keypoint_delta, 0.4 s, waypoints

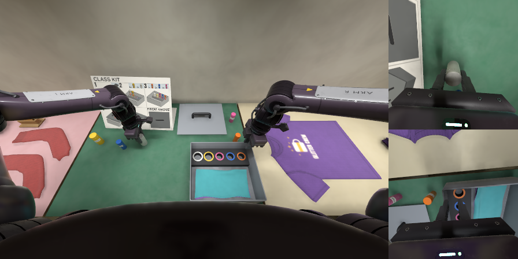R 248 534 289, 0 100 0, 0 0 -100, 22. L -289 600 362, 0 100 0, 0 0 -100, 35. Base. Head 0 55. Camera 660, 0 82 57, 100 0 0

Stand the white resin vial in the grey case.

R500500501 L500496499500500512500499493 B499500500
